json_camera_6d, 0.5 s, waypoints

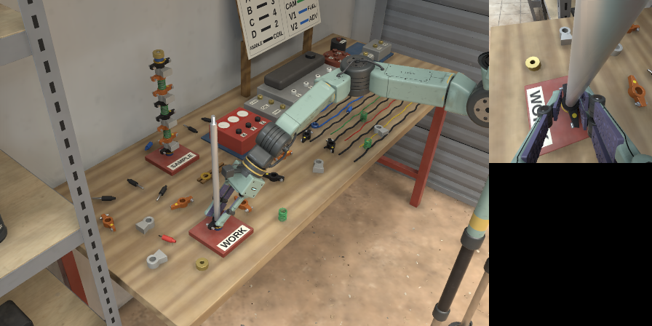R -68 136 1294, -57 79 23, -53 -57 63, 27. Base. Camera 1674, 0 -79 -61
{"arm": {"position": [-0.068, 0.136, 1.294], "rotation": [-0.623, -0.240, -0.744, -0.533, -0.566, 0.629], "gripper": 0.027}, "base": [0.000, 0.000, 0.000]}

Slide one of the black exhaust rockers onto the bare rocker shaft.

{"arm": {"position": [-0.068, 0.135, 1.293], "rotation": [-0.624, -0.240, -0.744, -0.532, -0.566, 0.629], "gripper": 0.064}, "base": [0.000, 0.000, 0.000]}
